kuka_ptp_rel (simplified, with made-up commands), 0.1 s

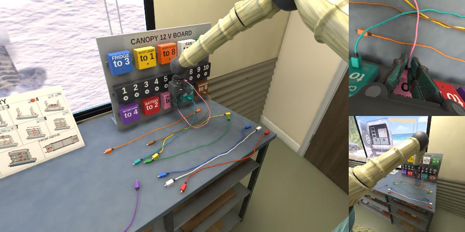R joints 120 32 21 81 -51 -42 26, 889 -408 938, 17 -2 -99, 11 99 0, 14. Torso joints 706. Camera 231 162 1439, 64 -54 -55, -66 -75 -3

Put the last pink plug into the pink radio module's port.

PTP_REL {A1 -0.01, A2 0.01, A3 0.02, A4 -0.06, A5 0.03, A6 -0.03, A7 -0.06}
GRIP(0.0)
